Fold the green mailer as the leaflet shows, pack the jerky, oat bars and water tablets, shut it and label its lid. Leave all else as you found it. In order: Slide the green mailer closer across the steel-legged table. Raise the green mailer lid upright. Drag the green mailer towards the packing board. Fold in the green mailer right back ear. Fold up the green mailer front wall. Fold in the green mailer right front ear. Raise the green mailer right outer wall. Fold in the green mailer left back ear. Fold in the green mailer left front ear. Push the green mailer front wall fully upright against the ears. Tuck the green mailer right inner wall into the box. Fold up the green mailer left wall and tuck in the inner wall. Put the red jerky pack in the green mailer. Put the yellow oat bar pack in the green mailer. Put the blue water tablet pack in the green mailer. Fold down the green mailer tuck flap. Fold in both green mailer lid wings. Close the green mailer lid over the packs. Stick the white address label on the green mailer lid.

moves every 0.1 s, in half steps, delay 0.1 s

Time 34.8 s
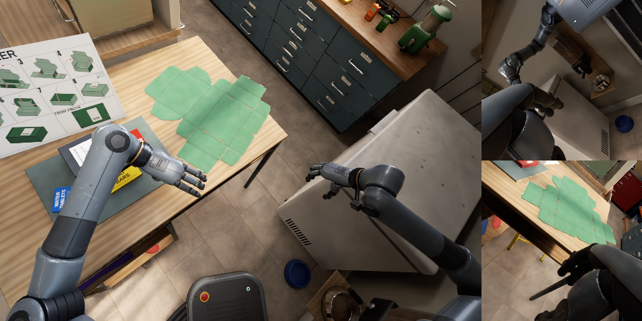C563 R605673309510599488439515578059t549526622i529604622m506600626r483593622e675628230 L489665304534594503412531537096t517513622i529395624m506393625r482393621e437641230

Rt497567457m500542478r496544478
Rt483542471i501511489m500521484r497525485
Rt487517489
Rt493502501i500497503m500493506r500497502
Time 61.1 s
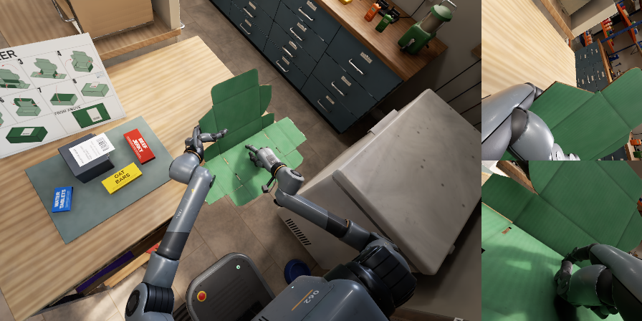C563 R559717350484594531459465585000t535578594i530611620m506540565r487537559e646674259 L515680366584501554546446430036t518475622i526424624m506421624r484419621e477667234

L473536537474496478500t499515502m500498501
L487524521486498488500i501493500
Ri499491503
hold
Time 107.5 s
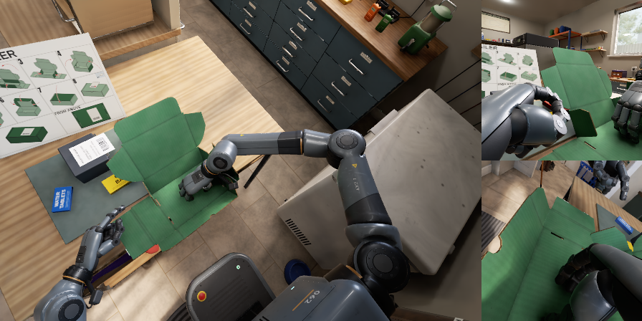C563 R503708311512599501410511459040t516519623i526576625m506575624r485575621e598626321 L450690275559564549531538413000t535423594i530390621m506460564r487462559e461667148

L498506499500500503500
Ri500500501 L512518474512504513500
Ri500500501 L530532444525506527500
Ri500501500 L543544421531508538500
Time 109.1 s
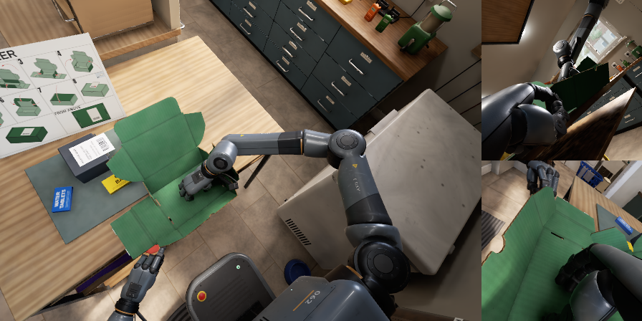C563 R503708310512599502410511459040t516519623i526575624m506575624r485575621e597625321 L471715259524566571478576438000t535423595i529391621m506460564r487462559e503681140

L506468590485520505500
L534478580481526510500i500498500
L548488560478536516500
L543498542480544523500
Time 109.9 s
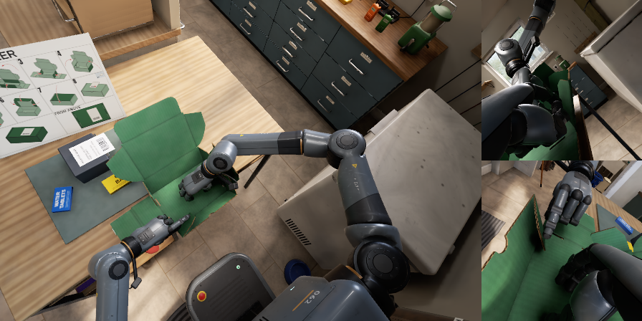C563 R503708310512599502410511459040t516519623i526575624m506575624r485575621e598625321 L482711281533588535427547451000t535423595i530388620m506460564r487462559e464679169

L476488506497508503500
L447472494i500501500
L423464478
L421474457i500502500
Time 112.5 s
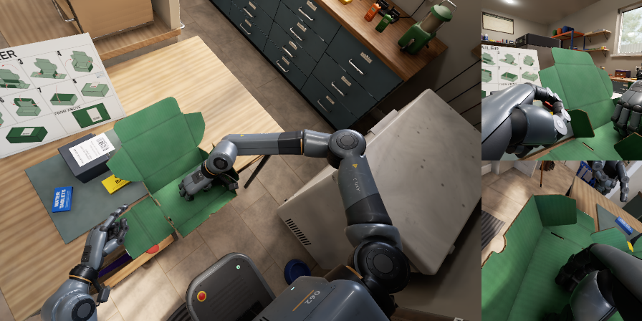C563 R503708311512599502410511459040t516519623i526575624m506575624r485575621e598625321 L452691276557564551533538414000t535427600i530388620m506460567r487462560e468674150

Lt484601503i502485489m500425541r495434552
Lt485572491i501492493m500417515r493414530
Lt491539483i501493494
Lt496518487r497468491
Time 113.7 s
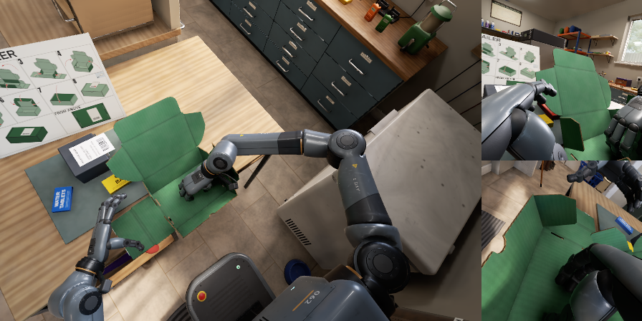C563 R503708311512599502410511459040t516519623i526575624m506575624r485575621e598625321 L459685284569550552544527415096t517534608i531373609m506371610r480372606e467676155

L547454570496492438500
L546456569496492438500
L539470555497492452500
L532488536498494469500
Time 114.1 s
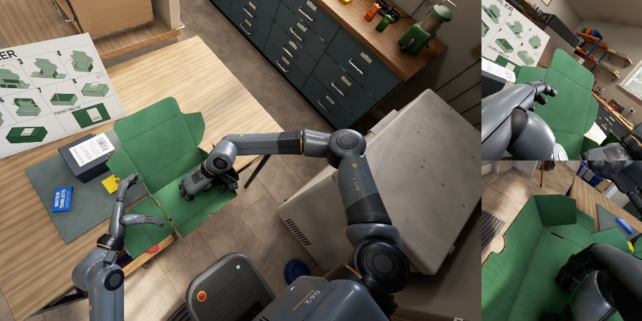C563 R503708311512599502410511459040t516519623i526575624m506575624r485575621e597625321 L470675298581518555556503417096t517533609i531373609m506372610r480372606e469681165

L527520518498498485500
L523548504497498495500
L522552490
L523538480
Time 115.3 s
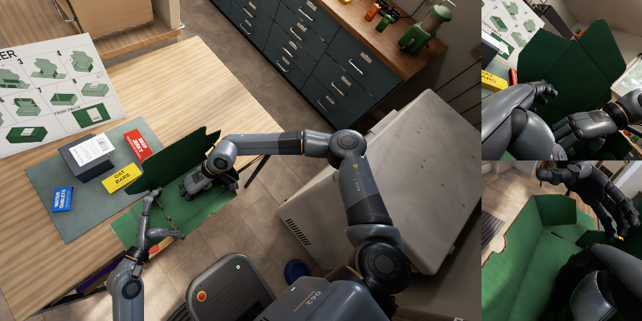C563 R503708311512599502410512459041t516519623i526575624m506576625r485575621e597625321 L484689287586516549547515413096t516533609i531374609m506372611r480375609e479684157

R503522500m500516504 L492550493530510521500
L502550504530496521500r500496497
L509538514518480510500i500499500r500497498
L510524519504472495500t500498501i500501502m500502502r500502502
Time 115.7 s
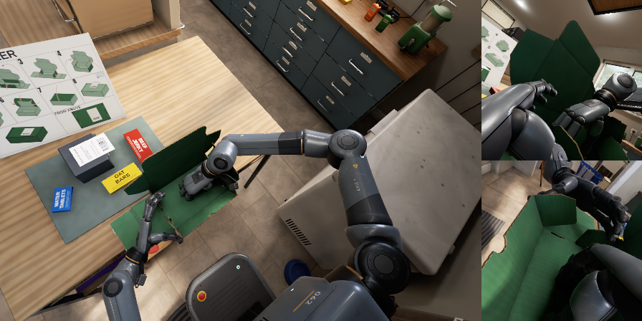C563 R503708311512599502410511459040t516519623i526575624m506576625r485575621e598625321 L485696287581518555543544421096t516534608i531373608m506372610r480370605e491689162

L504514517495480490500t500496503i500501501m500502501
L502510515489490488500t500492506i500502501m500502501r501507506
Rm500517504 L501508517489494485500t500491506i500502500
L500508516490496484500t502491507m500501500
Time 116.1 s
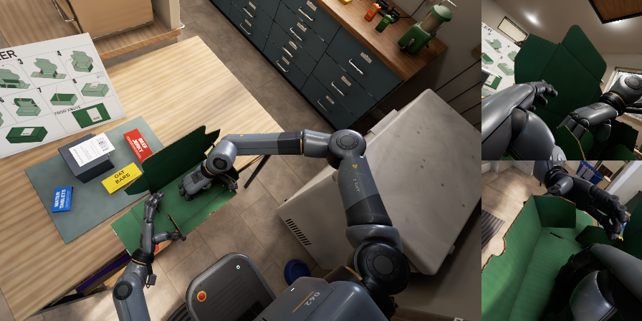C563 R503708311512599502409512459040t516519623i526575624m506574625r485575621e597625321 L484695288577518561551542425096t514536606i531375610m506374611r480373608e494689160

R507520498 L498506514490496481500t503490507i500501501
L497506513491496479500t503490507i500501501m500501500
L494506513491498479500t504490507i500502501m500501500r500502501
Rm500517503 L494506513490498481500m500501501r500502501
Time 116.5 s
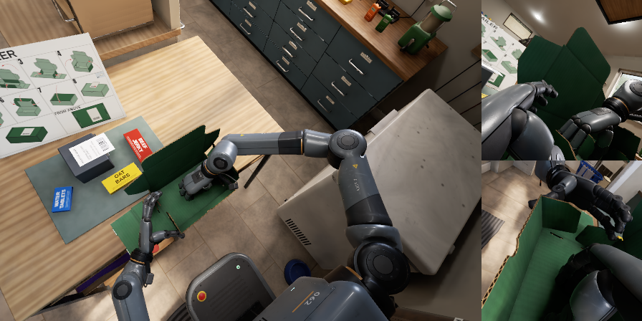C563 R503708311512599502409512459040t516519623i526575624m506575625r485575621e598625321 L483693289578514561553538424096t511533608i531376611m506375611r480376610e493689160

R504522498 L494508513490498481500t505496503i500499499m500499500
R503522497 L492510512t505497503m500499500
L492510512492498485500
Rm500516503 L494512510
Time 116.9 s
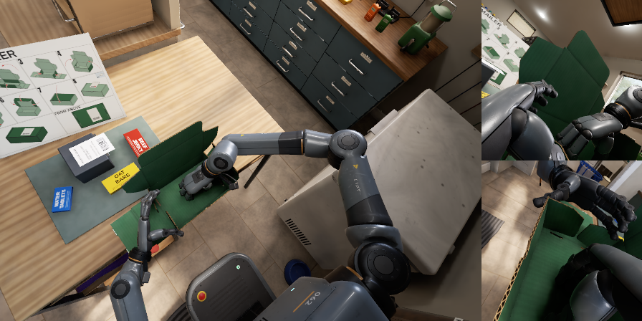C563 R503708311512599502409512459041t516519623i526575624m506576625r485575621e598625321 L482692289578511561554535424096t512531610i531376610m506374612r480377611e492689161

hold
hold
Rm500515503 Lt503496503i500501501m500501501r500502502
hold
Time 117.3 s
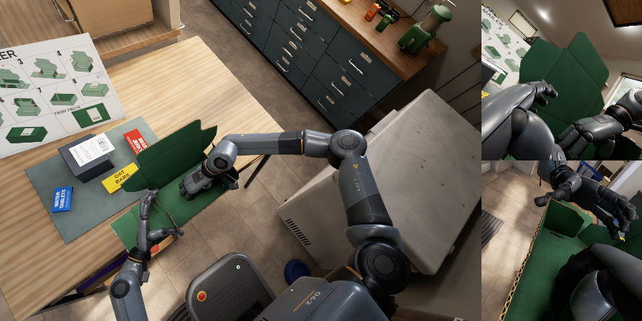C563 R503708311512599502409512459041t516519623i526575624m506576625r485575621e598625321 L482692290578510561555534424096t513531610i531376610m506374612r480377611e492689161

hold
Lt503495503m500501501r500503501
Rm500515503
R501508498 Lr500502501
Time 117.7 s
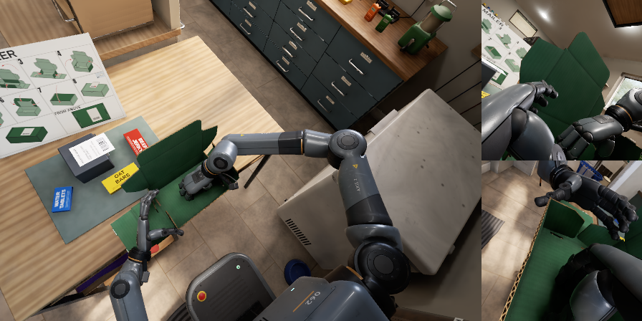C563 R503708311512599502409512459040t516519623i526575624m506576625r485575621e598625321 L481692290578510561555534424096t513530611i531377611m506376613r481379612e492689161

R500486500 Li500500501
R500450506m500513502
R502412513m500499499 Lt502497502i500501501m500501500
R511392518t500492500i501508500m500496497r499508500 Lt501497503r500502501
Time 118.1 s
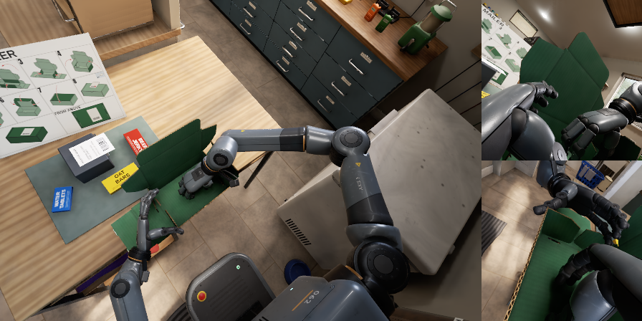C563 R503697312514599501410513458047t516519623i526575624m506589627r485575621e599619321 L481692290578510562555534424096t516528612i531377612m506376613r481379612e492689161

R521390524m500495497
R537398540498496509500 L499516507
R558412561496490523500 L499516507492500491500m500500501
R576446580491488532500m500499500
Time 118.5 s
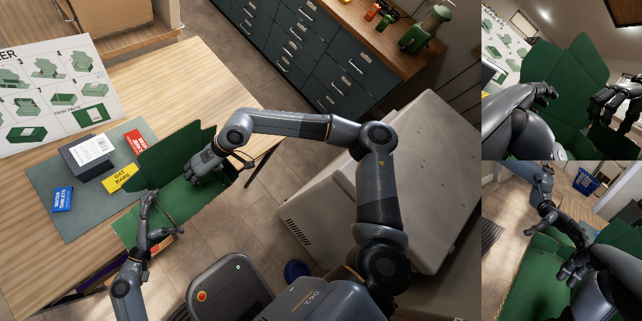C563 R511674319506600501411505455056t516511623i527583624m506584624r484583621e613611318 L481691290578510562556534424096t516527614i531377612m506377613r481379612e492689161

R586484593484490537500 Lm500501501r500502501
R585514601480492538500 Lt501498502i500501501r500502502
R577532597479494540500 L496516505
R559554581478498537500 Lt501497502
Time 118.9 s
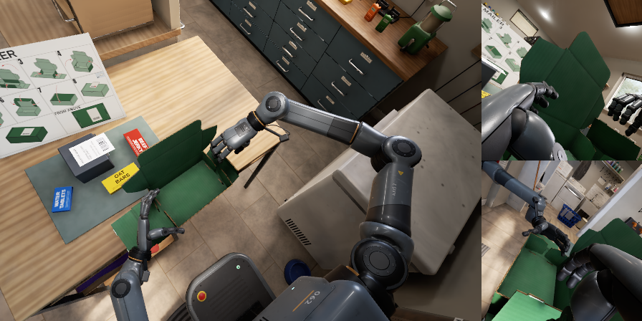C563 R527673336481598489416478451056t516511623i527583624m506583624r484583621e627617314 L482691290578510561556533424096t516527614i531378612m506377614r481380613e492689161

R535582554483500528500e496558499 Lt500497502i500501501r500502501
R504580522488498516500 Lm500501501
R475546492492494509500
R460516476496492505500 Lt500497502m500501501r500502501
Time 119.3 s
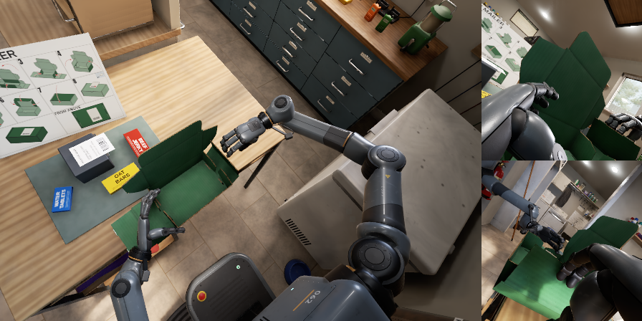C563 R531686343463590477424456453056t516511623i527583624m506583624r484583621e626630313 L482691290578510562556533424096t516526616i531379614m506378615r481381614e492689161

R456506472498492506500 Li500501501
R456508472496492505500 Lm500501501
R454512471496492505500i500500501 Lt500497501r500502501
R456520472496492505500 Li500502501m500502501r500502502
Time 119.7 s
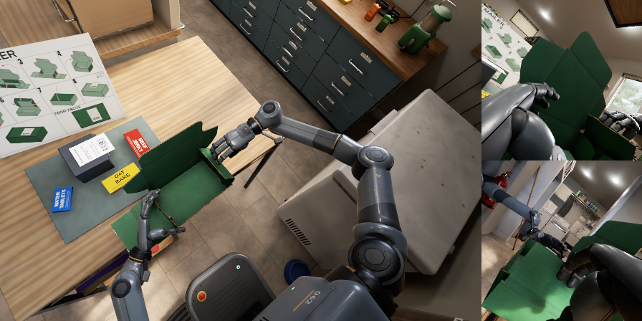C563 R522687336461588472429452449056t516511623i527583624m506583624r484583621e621634314 L482691290578510562556533424096t516525617i531380614m506379616r481382614e492689161

R459528474495488506500 Lt500495502i500503501m500502501r500502502
R463538481495488506500 Lt500494502i500503501m500503501r500503502
R472550486496492505500 Lt501493503i500503501
R482544493497496503500 Lt501493503i500503502m500502501
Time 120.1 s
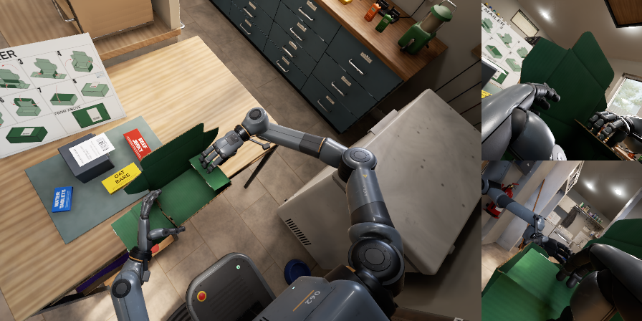C563 R514695330460585466435448445056t516511623i527583625m506583624r484583621e613641315 L482691290578510562556533424096t516521618i530383616m506382617r481384616e492689161

R491524498 Lt501493503i500503502m500502501r500502501
Lt500493503i500503502m500502501
Lt500492502i500503501m500502501
Ri500500499 Lt500492502i500503501m500502501
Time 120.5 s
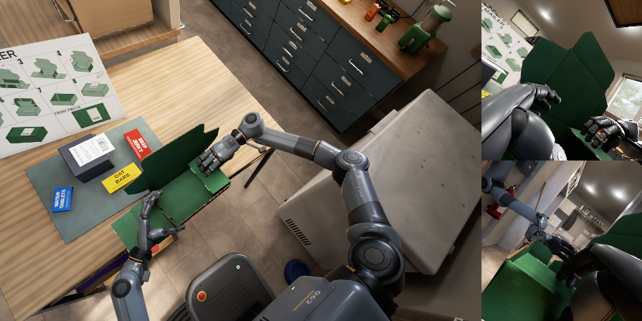C563 R514697330459585466436447445057t516509623i527583625m506583624r484583621e612642315 L482691290578510562556533424096t516516620i530387618m506384618r481384616e492689161

Rt501502501 Lt501492502i500503501m500502501r500502501
Lt501489503i500505503m500505503r500505503
Lt501489502m500504502
Lt500490502i500505502m500504502
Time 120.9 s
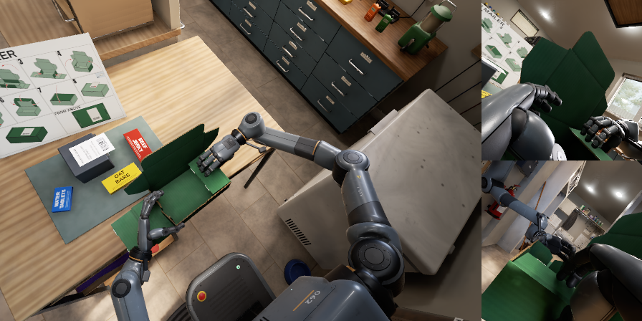C563 R514697330459585466436447445058t516509624i527583624m506583624r484583621e612642315 L482691290578510562556533424096t517509621i529391620m506388620r481385617e492689161

Rt501503500 Lt500489502i500505502m500503501r501505503
Rt501502500i500498500r500497500 Lt500488503i500505502m500503502r501506503
Rt501506500i500496501m500498500r501494500 Lt500487502m500503501
Lt500484504i500508504m500508504r501510503
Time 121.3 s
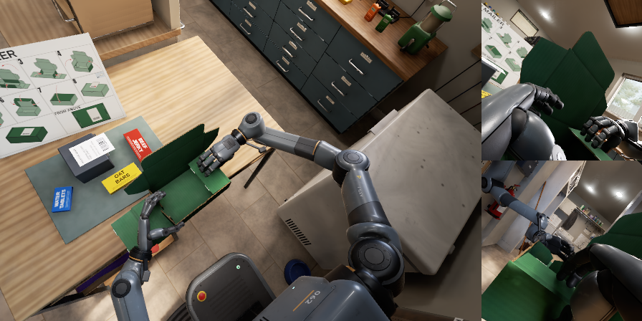C563 R514697330459585466436447445057t516510624i527582624m506583624r484581621e612642315 L482691290578510562556533424096t517508622i529397623m506392622r481385618e492689161

R495508506502500494500t501507500i500496500m500497500 Lt500485504i500506503m500506503r501509503
R491516511509498487500r500498500 Lt500497501i500498500m500499500r501505501
R488522514514498483500i500496500m500497500r500498500 Lt500510496i501487495m500490496r500500499
R488526514517498480500t499506500i500496500m500497500r500497500 Lt500515494i502484494m500488495r500498499
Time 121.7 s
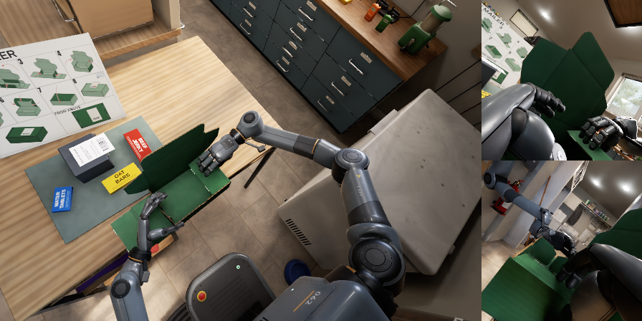C563 R513699331465589470433454442051t518513624i527580625m506581625r485577621e610641316 L482691290578510561556533424094t517508623i529399624m506395624r481386617e492689161

R492524509517498480500i500495500m500497500r500496500 Lt500514493i501489495r500499499
R496520505516500482500t499504499i500494499m500497499r500498500 Lt500508496r500499499
R497516503514500483500t500504499i500494499m500496499r500498500 Lt500502499r500499499
R497516503512500484500t500504499i500495500m500496500r500498500
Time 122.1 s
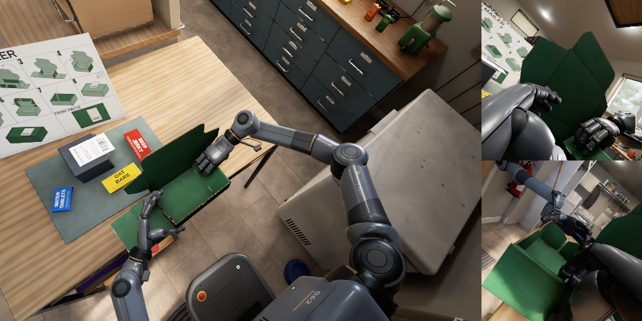C563 R513703332479596482428472436042t517518623i526575624m506577624r485574621e607636318 L482691290578509562556533424096t517521617i530386619m506385620r481385616e492689161

R497514503510502485500i500496500r500499500
R499514504511500488500t500503500i500496500m500498500r500499500
R500512506509500489500t500504500i500495500m500498500r500499500
R500512506509500489500t501505500m500497500
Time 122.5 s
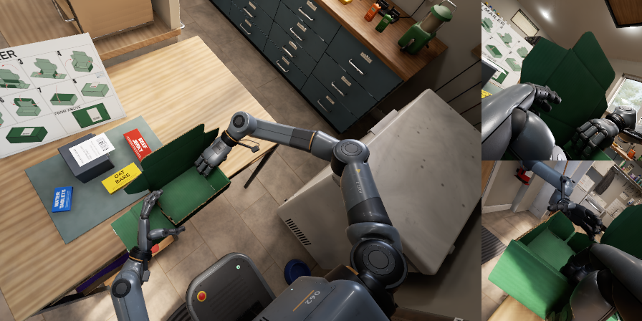C563 R513705333488599490426484435035t517522623i526573624m506574624r485573621e606633319 L482691290578510562556533424096t517522617i530386619m506385620r481385616e492689161

R500512506508500491500t501506499i500495499m500497500r500499500
R500512506507500492500t501507499i500494499m500496500r500499500
R500512506505498494500t500507499i499493499m500496500r500498500
R499512504505496494500t500506499
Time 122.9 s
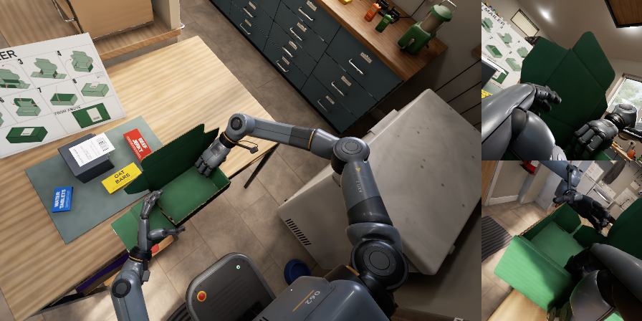C563 R514707333494600495426492434025t517528622i526569624m506570624r485571621e604631319 L482691290578510562556533424096t517522617i530386619m506385620r481384616e492689161

R500510503500496497500t500507499i499493499m500496499r500498500 Lr500500501
R502510504493496505500t500508498i499491498m500496499r500498500
R503508508487496512500t500510498i499490498m500496499
R506506511480496520500t500511497i499490498m500495499r500498500
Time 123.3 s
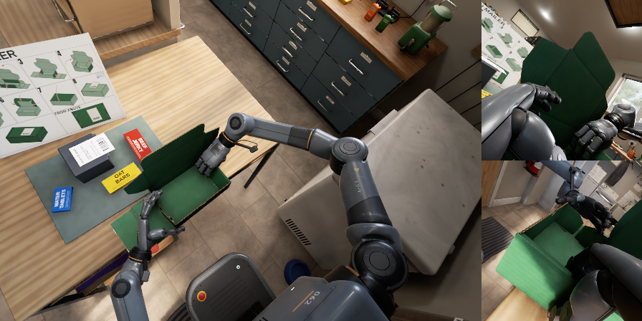C563 R514707334491599491428487432023t517529622i525568624m506569624r485569621e604633319 L482691290578509562556533424096t517522617i530386619m506385620r481384616e492689161

R508504512476496524500i499489498r500498499 Lr500501500
R508502512475496526500t500511497i499487497m500494498r500498499
R506502511479498521500t501511497i499485496m500493498r500498499
R503502508488500514500t501511497 Lr500501500
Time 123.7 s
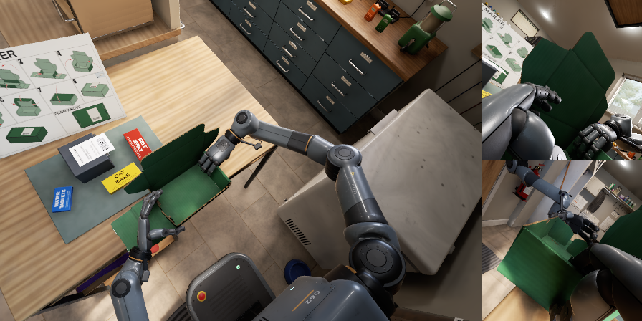C563 R515707334475593475434464434020t517532622i526569625m506568625r486568620e604641317 L482691290578510562556533424096t517522617i530386619m506385620r481384616e492689161

R502502507495500506500
Rt501513496i499484495m500492497r500498500
hold
Rt501514496i499482495m500491497
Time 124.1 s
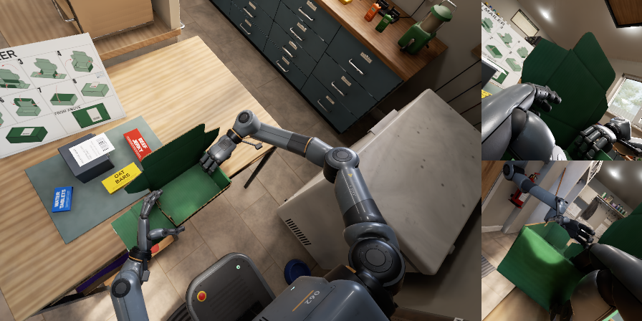C563 R515707334473592473434462435020t517532621i525569625m506568625r486568621e604642316 L482691290578510562556533424096t517522617i530386619m506385620r481384616e492689161

R499502504500500500500t501515495i499482494r500497499
R499502504503500497500
R497502503512500486500t502517495i499482494
R494504498525500474500t502518494i499482494m500492497r500498500
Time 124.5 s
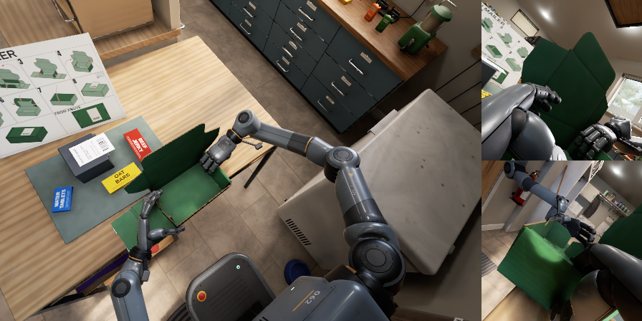C563 R515707334477595477433468433018t517532622i525567624m506566624r486566620e605640317 L482691290578510562556533424096t517522617i530386619m506385620r481384616e492689161

R494506498529500470500t502521493i498481494m500491497
R496508499523500477500t502522492r500498500
R497510503512500486500t503525491r500498500
Rt503527489i499483494r500498500 Lr500502501
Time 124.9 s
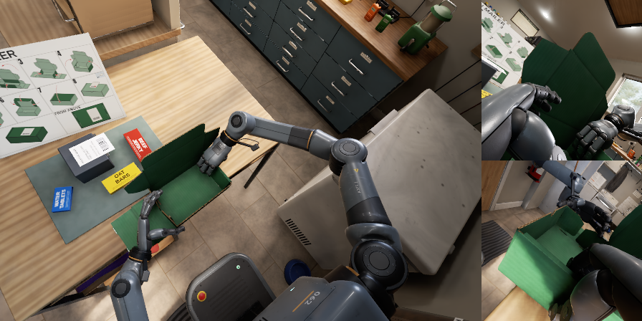C563 R515707334493600493429490430017t517531623i525564624m506564623r486564620e604632319 L482691290578509562556533424096t517522617i530386619m506385620r481384616e492689161

hold
Rt503529488i499482494r500497500
hold
R502512507499498502500t503531487i498481494m500493498r500497499
R502512507495498506500t504531486r500496499
